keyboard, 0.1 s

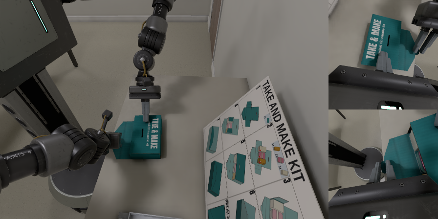R -228 597 410, -6 75 66, 100 9 -1, 16. L -95 563 465, -2 75 -66, -100 1 4, 0. Camera 1397, -4 74 67, 100 5 0

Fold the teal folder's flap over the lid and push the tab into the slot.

R> d2 r2 l1 x2
